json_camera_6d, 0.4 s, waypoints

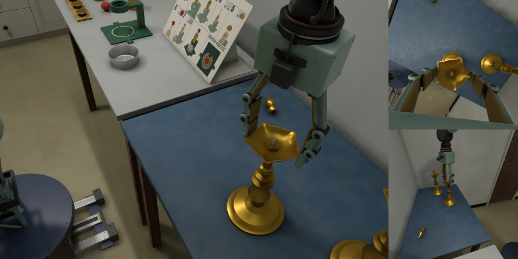R 162 23 653, -2 71 70, 76 47 -45, 107. Camera 730, 2 -71 -70
{"arm": {"position": [0.162, 0.023, 0.653], "rotation": [0.652, -0.524, 0.548, 0.758, 0.470, -0.452], "gripper": 0.107}}

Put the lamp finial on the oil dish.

{"arm": {"position": [0.162, 0.024, 0.655], "rotation": [0.653, -0.524, 0.547, 0.757, 0.468, -0.456], "gripper": 0.131}}
